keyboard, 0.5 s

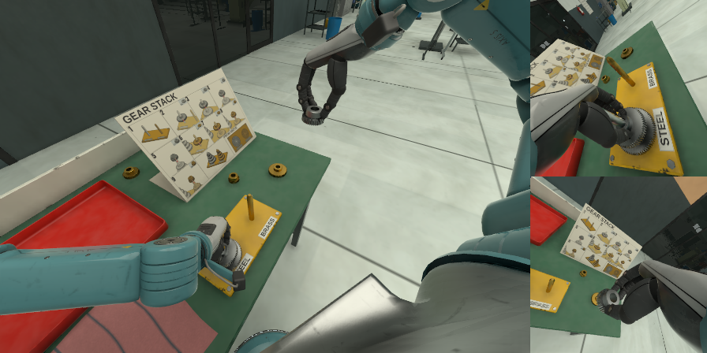R 102 187 358, 0 100 -1, -62 1 79, 22, tips 16 27 124, 24 66 125, 6 62 124. L -105 458 188, 0 100 0, -2 0 -100, 23, tips 12 -27 124, 25 -65 125, 5 -65 124. Base. Camera 524, 0 73 68, 100 0 0

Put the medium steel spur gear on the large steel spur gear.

R> x15 L> z10 thumb -4 24 5 index 1 -16 3 middle 0 -14 3
